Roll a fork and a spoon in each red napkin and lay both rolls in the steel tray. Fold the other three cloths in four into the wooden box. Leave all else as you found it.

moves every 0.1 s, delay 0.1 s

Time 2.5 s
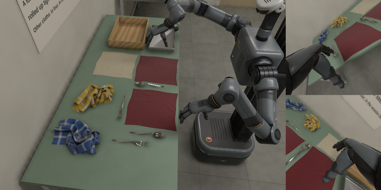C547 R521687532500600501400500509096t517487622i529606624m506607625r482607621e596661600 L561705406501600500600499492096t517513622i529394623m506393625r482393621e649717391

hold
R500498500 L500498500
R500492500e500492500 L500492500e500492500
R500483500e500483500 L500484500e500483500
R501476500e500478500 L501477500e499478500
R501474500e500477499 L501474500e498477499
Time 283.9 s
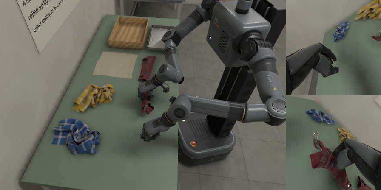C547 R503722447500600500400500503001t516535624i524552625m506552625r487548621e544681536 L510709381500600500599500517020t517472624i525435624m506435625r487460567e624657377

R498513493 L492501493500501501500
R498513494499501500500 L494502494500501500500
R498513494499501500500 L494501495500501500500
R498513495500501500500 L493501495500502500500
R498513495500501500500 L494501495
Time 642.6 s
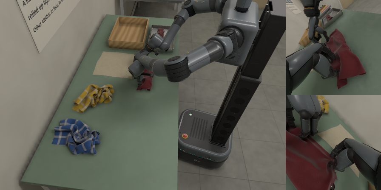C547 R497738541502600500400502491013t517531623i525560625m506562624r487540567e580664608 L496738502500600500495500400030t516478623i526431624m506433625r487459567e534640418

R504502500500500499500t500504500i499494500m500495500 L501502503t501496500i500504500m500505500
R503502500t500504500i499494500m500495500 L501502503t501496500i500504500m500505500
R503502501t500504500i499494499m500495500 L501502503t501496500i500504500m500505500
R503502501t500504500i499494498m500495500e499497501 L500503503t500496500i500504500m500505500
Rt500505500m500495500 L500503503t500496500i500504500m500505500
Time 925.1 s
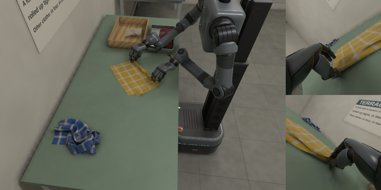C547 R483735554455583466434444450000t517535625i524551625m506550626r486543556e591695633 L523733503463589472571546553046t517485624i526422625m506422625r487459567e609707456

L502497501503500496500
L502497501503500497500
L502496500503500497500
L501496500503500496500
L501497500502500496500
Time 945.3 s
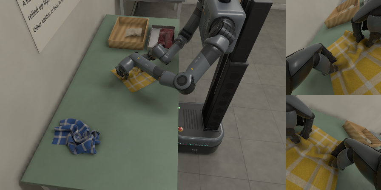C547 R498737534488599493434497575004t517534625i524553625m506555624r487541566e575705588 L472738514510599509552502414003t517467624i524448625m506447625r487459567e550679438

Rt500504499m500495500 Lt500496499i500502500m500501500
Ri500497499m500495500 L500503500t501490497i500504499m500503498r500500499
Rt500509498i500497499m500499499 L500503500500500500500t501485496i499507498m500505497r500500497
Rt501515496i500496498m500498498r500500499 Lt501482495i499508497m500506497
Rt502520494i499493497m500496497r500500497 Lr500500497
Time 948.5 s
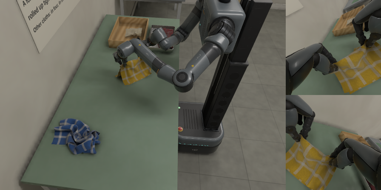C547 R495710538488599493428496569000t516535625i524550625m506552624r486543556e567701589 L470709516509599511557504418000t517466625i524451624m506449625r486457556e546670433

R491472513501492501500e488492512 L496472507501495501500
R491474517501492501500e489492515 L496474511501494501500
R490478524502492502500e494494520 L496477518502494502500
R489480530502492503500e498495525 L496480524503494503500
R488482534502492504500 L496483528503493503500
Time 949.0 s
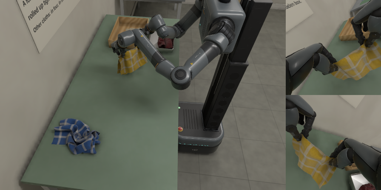C547 R490696547486599494418492557000t516535625i524550625m506552624r486543556e563698598 L467695523504599514565508424000t517466625i524451624m506449625r486457556e542668436

R488483536503492504500 L495483529503493503500
R488484536503492504500 L496483530503493503500
R488484536502492504500 L496483530503493504500
R489484536502492504500 L496484529504493504500
R489484536502492505500 L495485530504493504500
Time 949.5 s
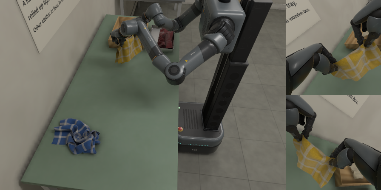C547 R483687567480598495411484543000t516535625i524550625m506552624r486543556e566695613 L464686539496598520573516434000t516466625i524451624m506449625r486457556e536669446

R489488537502492505500e512494528 L495489531503493504500
R488493538502493504500e514494528 L495493533503494504500
R488497539502493505500 L495497535502495504500
R489500540501493505500 L495499536502495505500
R489500540501494505500 L495500536502495505500
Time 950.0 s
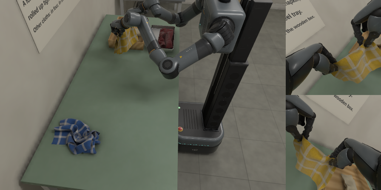C547 R476682587473596495408475529000t516536625i524550625m506552624r486543556e574693626 L461682557487596524579524444000t516466625i524451624m506449625r486457556e531671460

R489500540501494505500 L495500536503495504500
R488501540501494505500 L495500536503495505500
R488502540502494505500 L495501536502495505500
R489501540502494505500 L495500536502495505500e496497532
R489501540501493505500 L495500537502495504500
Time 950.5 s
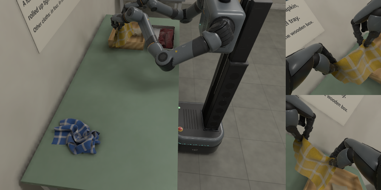C547 R470682606466594494407467519000t517536625i524550625m506552624r486543556e581691633 L458682575478594526581532452000t516466624i524451624m506449625r486457556e529672474

R488501540501493504500 L495500537503495504500e498493532
R488501540501494504500 L495500536503495505500e497488529
R489501539501494505500 L495501534502495505500e499488529
R490502536501494505500 L495502532502495504500e503492532
R492505530501495504500 L496505527502496504500e505496528
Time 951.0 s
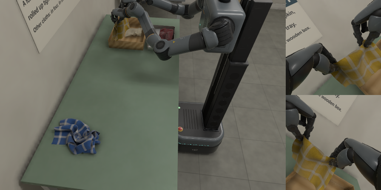C547 R463682627459591492409460506000t517536625i524550625m506552624r486543556e586686641 L455682595468591527582540461000t516466624i524451624m506449625r486457556e528667492

R493508523500497504500 L496507521502498504500
R494509518500498504500 L496509515502498503500
R495510515500498503500 L497510512502498503500
R496511514500498503500 L498511512501498503500e504496513
R496511514501498503500 L498511513501498503500e502491512
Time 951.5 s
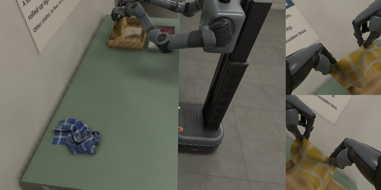C547 R459686640453588489412453499000t517536625i524550625m506552624r486543556e587683643 L452686607461588528581547466000t516466624i524451624m506449625r486457556e531665505

R496511514501498503500 L497511513501498503500e502490513
R496511513500498503500 L497511512501498503500e504492514
R496508511500498503500 L498508509501499502500e503493512
R497505509 L499505506501499502500e502495508
L499503503
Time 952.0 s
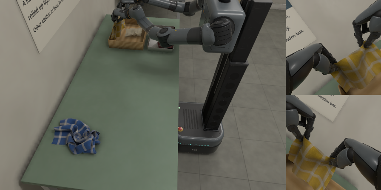C547 R456691647449585487414448496000t517536625i524550625m506552624r486543556e588682644 L451691614456585527580551469000t516466624i524451624m506449625r486457556e532661511

hold
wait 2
R500500500
hold
hold
R499503500500499500500 L501503499
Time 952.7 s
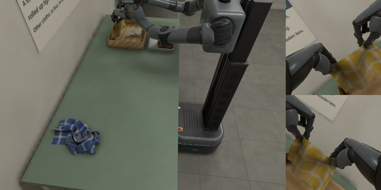C547 R456692648449585488415448496000t517536625i524550625m506552624r486543556e587682644 L451692615454585528580553470000t516466624i524451624m506449625r486457556e533660513

R497507500500498500500 L501506500500499500500e500498501
R495511501500498500500 L501510501500498500500e501496504
R493514501500498500500 L501512501500498500500e502497505
R492515501500497500500 L502512501500498500500e502498504
R491513500500497500500 L502510501500497500500e503499506
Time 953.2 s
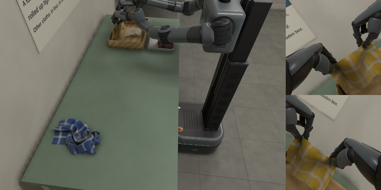C547 R454697648449585486415448493000t517536625i524550625m506552624r486543556e585682644 L451696615454585527580553472000t516466624i524451624m506449625r486457556e533660514

R490511500500498501500 L501509501500497499500e505499507
R491511500500498501500 L501507500500497500500e504499506
R493510500500497500500 L502506500500498500500e502499504
R496510500 L503506500500498500500e502499504
R503508499500500499500 L505506499499499499500e499499499
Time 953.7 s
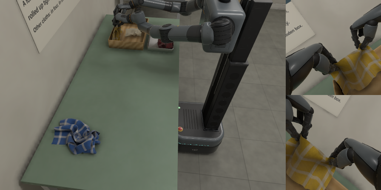C547 R449704648450585483415448489000t517536625i524550625m506552624r486543556e579681642 L452701615453585524582552476000t516466624i524451624m506449625r486457556e535659518

R511507499500501498500 L508505499499501498500e495498494
R517505499501502498500 L511504498e492497491
R519503498501502498500 L512503498500501498500e493497490
R520504498500502498500 L512504498499501497500e494497492
R519504499500502498500 L512505498499502497500e493495492
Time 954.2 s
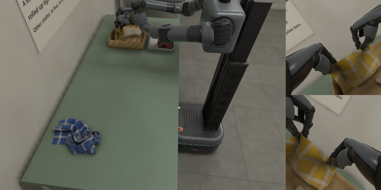C547 R456707648452587485413451491000t517536625i524550625m506552624r486543556e588683643 L457704614456586524583550475000t516466624i524451624m506449625r486457556e532658514

R518506499500502497500 L511505498499502498500e493493492
R518506498500502497500 L512506498499501498500e494491494
R518508498501501497500 L513509498499501497500e495492496
R517510498501501496500 L514512498499500496500e498497496
R516511498500502496500 L514514497498499495500e499500499
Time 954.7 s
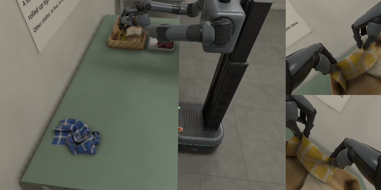C547 R465710647456589487411455493000t517536625i524550625m506552624r486543556e595685644 L463708614460588524584546472000t516466624i524451624m506449625r486457556e530655511

R516512497500502495500 L514516497498500495500e500504498
R516513498500501495500 L514516498499500495500e501506498
R515512497500501496500 L514515498499499496500
R516512497500501495500 L515515498498499496500
R515511498500501495500 L514515498498500495500
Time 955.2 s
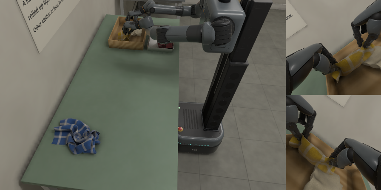C547 R475718645464592488407463496000t517536625i524550625m506552624r486543556e604687643 L472717612468592521589537472000t516466624i524451624m506449625r486457556e530657510

R513510498500501496500 L513514498499500496500
R513510498500501497500 L511512498499500497500
R512508498500501497500 L510512498499499497500
R511508498500501497500 L510511498499499497500
R511508499500500497500 L510511499499499497500
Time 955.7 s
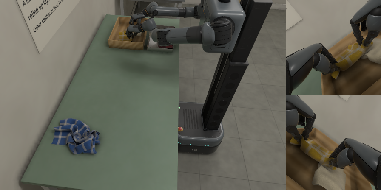C547 R482723645470595489405470498000t517536625i524550625m506552624r486543556e609688642 L478724611474595518591531473000t516466624i524451624m506449625r486457556e531661510

R512509499500500497500 L510512499499500497500
R511508499500501497500 L510512499499500497500e501502501
R511507498500501497500 L509511498499499497500
R509506498500500497500 L507508498
R506504499 L505506499500500498500
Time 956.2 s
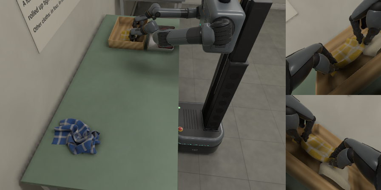C547 R488728644475596489403475499000t517536625i524550625m506552624r486543556e613688642 L484730611479596517593525473000t516466624i524451624m506449625r486457556e532663510

R503502500500500499500 L503503499
R501501500 L501501499
hold
hold
R502498500 L502499500
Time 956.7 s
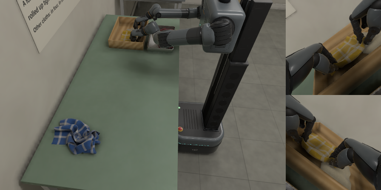C547 R489729644476597489403476499000t517536625i524550625m506552624r486543556e613688642 L485732611480597517593524473000t516466624i524451624m506449625r486457556e532663510

R504497500t501513495i500496498m500499498r500499502 L503498499t502486495i500501499m500502497r500501502
R504497500t501499498i501511501m500510500r500499505 L504497499t501500498i501489501m500490499r500501505
R503497500t500489499i502517500m500517501r500497507 L504497499t501509499i502481500m500484500r500503507
R503497500t500486500i502518499m500516501r500498507 L503496500t500512500i502481499m500482501r500502507
R503496499i501511499r500499505 L503496500i501487499m500489500r500500505
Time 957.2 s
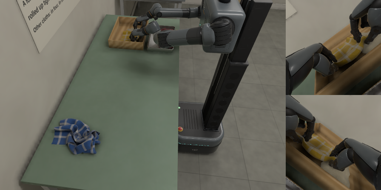C547 R491727644476597489403476499022t517528624i525566625m506568625r487540564e615687642 L486730610480597517593524473022t517473623i525434625m506434625r487460564e532663509

R503496499m500503500 L503496500i500495500m500496500
R503496499t500499500 L503496500t500501500
R503496499m500499500 L503496500i500501500r500500501
R502496500 L503496500
R502496500 L503496499
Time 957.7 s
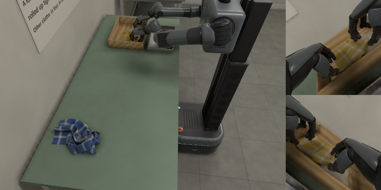C547 R493725643476597489403476499030t517523624i526570624m506570624r487540566e616687642 L488728610480597517593524473030t517476623i526430625m506430624r487460567e531662508

R502496500 L502496499
L501497500
hold
hold
hold
R500494500 L500493499
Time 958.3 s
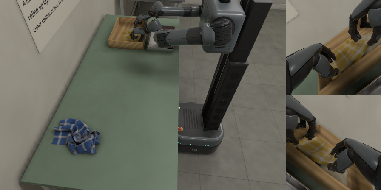C547 R493724644476597489403476499030t517523624i526570624m506570624r487540566e617686643 L489727610480597517593524473030t517476623i526430625m506430624r487460567e531661508

R499487500 L499484499
R498480501 L497475498e492484496
R496475502 L495470497
R490475505 L490471493
R484479509500500498500 L485476488501501500500
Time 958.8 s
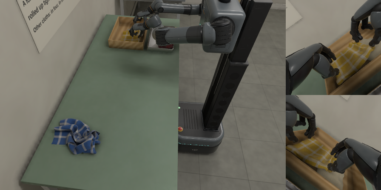C547 R492716644476597489403476499030t517523624i526570624m506570624r487540566e616684645 L488717610480597517593524473030t517476623i526430625m506430624r487460567e528656506

R479481512 L480480483501502500500
R476483513501500498500 L477482481501502500500
R475484513501500498500 L477482480501502499500
R475482514501500498500 L477482481501503499500e492486479
R475483514501501498500 L477483481501503500500
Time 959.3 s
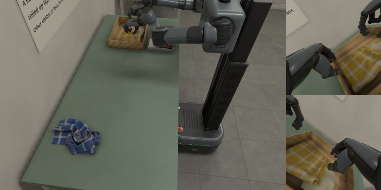C547 R481706650480597490402479499030t517523624i526570624m506570624r487540566e603678649 L477706601481596519592524471030t517476623i526430625m506430624r487460567e523651495

R475483513501501498500 L478483481501502500500
R480487510 L482487484
R486490507 L486490489500501500500
R493495504500500500500 L493495494500501500500
L498497498
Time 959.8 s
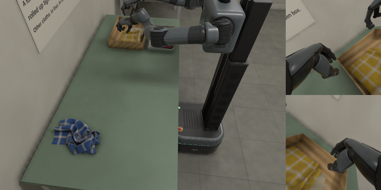C547 R469699656483598491402482500030t517523624i526570624m506570624r487540566e589673651 L467699592482596521591524468030t517476623i526430625m506430624r487460567e520645486

R501500500
hold
hold
hold
R501500490t500498500i500502500m500502500 L500500489t500502500i500498500m500498500
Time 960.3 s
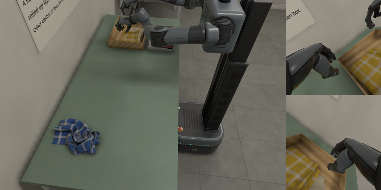C547 R469698657483598491402482499030t517523624i526570624m506570624r487540566e588673651 L466698592482596521591524467030t517476623i526430625m506430624r487460567e520645485

R502500479499500500500 L500500476500499500500e498496478
R503500467498499499500i500501500 L499500461499497499500e499493466
R503499458498499499500 L499500452498496499500e501496461
R504499454498499499500 L499500448498497499500e504496456
R504499454498498499500 L498500448498497499500e507493455
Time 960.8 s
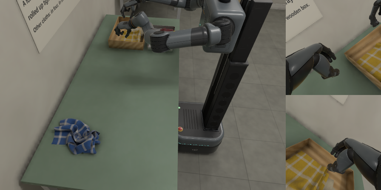C547 R470698641484598488401483499034t517522624i526572624m506572624r487540566e589676649 L466698574482597519593523471034t517478623i526428625m506428625r487460567e520644472

R504500455498498499500 L498501448498496498500e509491458
R504500454497499500500 L499500448498496498500
R504500454497499500500 L499499448498497499500
R504500454498498499500 L499500448498497499500
R504499454498498499500 L498500448498496499500e518490465
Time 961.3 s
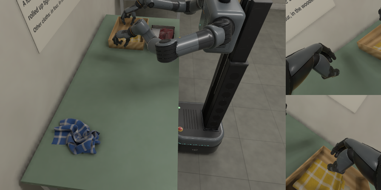C547 R473698616485598484401484497034t517522624i526572624m506572624r487540566e588681646 L465698546482597515595521476034t517478623i526428625m506428625r487460567e526640449

R503500454497498499500 L498500448498496499500e520488466
R503500454 L498500448498497499500e522488467
R504501455498499499500 L499502448498497498500e524489469
R504499458497498499500 L497501449499496499500e525490471
R505501460497498499500 L497504449499496500500e525491475
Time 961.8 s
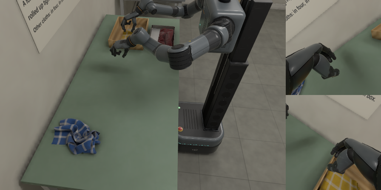C547 R475698589488597479401486495034t517522624i526572624m506572624r487540566e582687638 L464698514483598511597518483034t517478623i526428625m506428625r487460567e540634428

R506503464497498499500 L496506449498497500500
R506503468497498499500 L495507449498497501500
R506504469497498499500 L494509450499497501500
R506504469496498499500 L494509450499497501500
R506504469496497499500 L494509449499497501500
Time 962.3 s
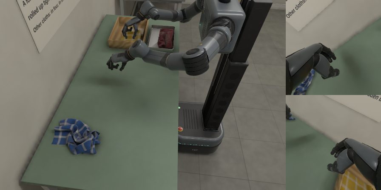C547 R479700571490596473401488492034t517522624i526572624m506572624r487540566e578691632 L462702487481598507597520488034t517478623i526428625m506428625r487460567e554631417

R506504469497497499500 L494509449499497501500
R506504470497498499500 L494509449499497502500e518494491
R506504469496498499500 L495509450
R506504469497498499500 L495508450499498501500
R506504469497498499500 L494508449499497501500
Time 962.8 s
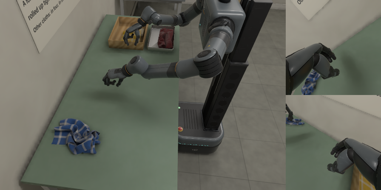C547 R482702555493594467401489489034t517522624i526572624m506572624r487540566e576694626 L459707462479598505597522491034t517478623i526428625m506428625r487460567e562629413

R505504469497498499500 L494509449499497502500
R506504469496497499500 L494509449499497502500
R506503469496497499500 L494509449499497501500
R506503470497498499500 L495509450499497501500
R506504470497498499500e494503487 L494508450499497502500
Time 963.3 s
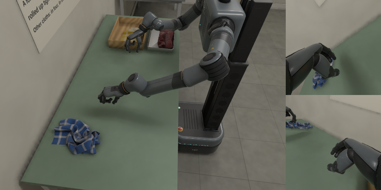C547 R485704538497592461402490485034t517522624i526572624m506572624r487540566e573697618 L456712434476597502597524496034t517478623i526428625m506428625r487460567e568630410

R506504470497498499500 L495508451499497502500
R505503476497498499500 L496507460500497501500
R503502483498499499500 L497505472500498501500
R502501491 L498502486
hold
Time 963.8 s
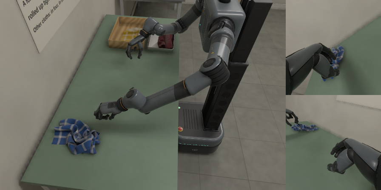C547 R488706525500590457402491482034t517522624i526572624m506572624r487540566e570699611 L454716412474597501597526500034t517478623i526428625m506428625r487460567e569636410

hold
hold
hold
hold
L500500499501497500500
L499500498503493500500
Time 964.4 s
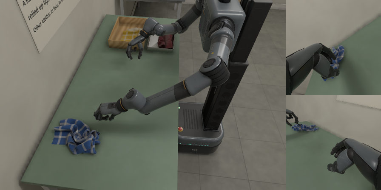C547 R488706525500590457402491482034t517522624i526572624m506572624r487540566e570699611 L454716412474597500597526500034t517478623i526428625m506428625r487460567e569636410

L499500498506489501500
L499500498508486501500
L500501497509484501500
L499501496508484501500
L499501497508485501500e499501500
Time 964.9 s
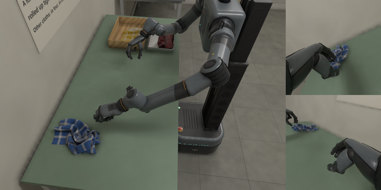C547 R488706525500590457402491483034t517522624i526572624m506572624r487540566e570699611 L453716411472596506593526527034t517478623i526428625m506428625r487460567e570638409

L499501497508485501500
L500501496508484502500
L500501497509484502500
L500501497509485501500
L499500497508485501500
